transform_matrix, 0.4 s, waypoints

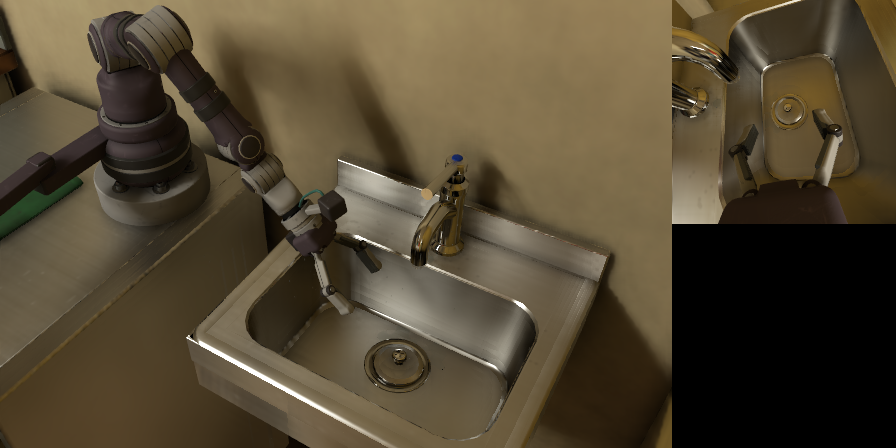R 392 -36 882, 70 6 -72, 8 -100 0, 70. Camera 688 -552 1513, -40 63 -66, 85 53 -1
matrix: 0.713 0.083 0.696 0.392 0.059 -0.997 0.058 -0.036 0.699 0.000 -0.715 0.882; gripper: 0.070

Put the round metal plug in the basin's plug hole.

matrix: 0.714 0.084 0.695 0.367 0.060 -0.996 0.059 -0.038 0.697 -0.001 -0.717 0.926
